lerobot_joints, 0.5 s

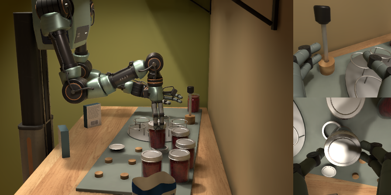R joints 11 6 105 8 -113 81, 467 -260 148, 4 2 -100, 20 -98 -2, 63, tips 0 -40 145, 12 40 147, -12 39 146. L joints -11 10 86 -71 36 165, 531 170 128, 81 -57 -12, -57 -82 1, 79, tips 0 48 145, 12 -47 147, -12 -47 147. Torso joints 932. Base. Camera 541 -1708 587, -8 97 -23, 100 8 -1
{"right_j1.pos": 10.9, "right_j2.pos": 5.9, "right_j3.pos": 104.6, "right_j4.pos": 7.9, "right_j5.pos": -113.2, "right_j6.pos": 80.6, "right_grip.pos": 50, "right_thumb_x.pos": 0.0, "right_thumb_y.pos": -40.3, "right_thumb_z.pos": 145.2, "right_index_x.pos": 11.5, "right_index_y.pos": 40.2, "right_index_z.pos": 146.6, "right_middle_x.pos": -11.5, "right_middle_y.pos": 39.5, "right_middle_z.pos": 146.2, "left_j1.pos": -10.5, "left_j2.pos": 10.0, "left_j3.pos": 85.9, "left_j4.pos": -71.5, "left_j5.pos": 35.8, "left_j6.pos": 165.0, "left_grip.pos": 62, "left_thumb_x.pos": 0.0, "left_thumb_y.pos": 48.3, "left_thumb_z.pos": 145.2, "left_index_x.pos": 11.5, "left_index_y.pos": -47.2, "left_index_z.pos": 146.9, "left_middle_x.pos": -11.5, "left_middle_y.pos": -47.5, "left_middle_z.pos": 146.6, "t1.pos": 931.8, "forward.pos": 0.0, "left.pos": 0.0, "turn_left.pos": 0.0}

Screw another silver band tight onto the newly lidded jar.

{"right_j1.pos": 11.1, "right_j2.pos": 23.0, "right_j3.pos": 99.4, "right_j4.pos": 24.2, "right_j5.pos": -109.8, "right_j6.pos": 55.6, "right_grip.pos": 38, "right_thumb_x.pos": 0.0, "right_thumb_y.pos": -3.5, "right_thumb_z.pos": 135.1, "right_index_x.pos": 11.5, "right_index_y.pos": 10.3, "right_index_z.pos": 139.6, "right_middle_x.pos": -11.5, "right_middle_y.pos": 9.7, "right_middle_z.pos": 139.3, "left_j1.pos": -14.1, "left_j2.pos": 15.7, "left_j3.pos": 84.5, "left_j4.pos": -30.0, "left_j5.pos": 17.5, "left_j6.pos": 133.3, "left_grip.pos": 63, "left_thumb_x.pos": 0.0, "left_thumb_y.pos": 48.9, "left_thumb_z.pos": 146.0, "left_index_x.pos": 11.5, "left_index_y.pos": -47.2, "left_index_z.pos": 146.9, "left_middle_x.pos": -11.5, "left_middle_y.pos": -47.7, "left_middle_z.pos": 146.6, "t1.pos": 931.9, "forward.pos": 0.0, "left.pos": -0.1, "turn_left.pos": 0.0}
